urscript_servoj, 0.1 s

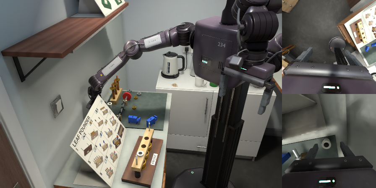R joints 70 45 -125 35 -45 28 -120, 496 -555 54, 0 0 -100, 59 -81 0, 75. L joints -11 146 29 101 -83 55 126, 432 298 575, 0 0 -100, 0 -100 0, 110. Torso joints 945. Base. Camera 975 542 930, -52 -68 -52, -78 62 -4
servoj([1.2222, 0.7934, -2.1898, 0.6078, -0.7835, 0.4903, -2.0935]) # right
rq_move(81) # right
servoj([-0.1981, 2.5522, 0.5050, 1.7664, -1.4478, 0.9563, 2.1991]) # left
rq_move(0) # left
set_torso([0.945])
set_base([0.000, 0.000, 0.0000])

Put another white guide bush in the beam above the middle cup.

servoj([1.1890, 0.7640, -2.1932, 0.5575, -0.7619, 0.5132, -2.0859]) # right
